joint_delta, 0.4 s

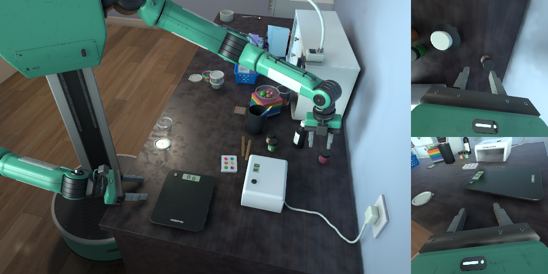R joints 15 14 -53 89 -105 39 -64, 445 140 15, 9 92 -39, 100 -10 1, 66. L joints 28 57 -13 54 52 -80 -62, 549 764 85, 9 11 -99, 64 76 14, 48. Torso joints 699. Camera 1143 90 857, -68 28 -68, 38 93 0

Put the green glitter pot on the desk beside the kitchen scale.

R501499500499500500500500 L272568592775550495685502
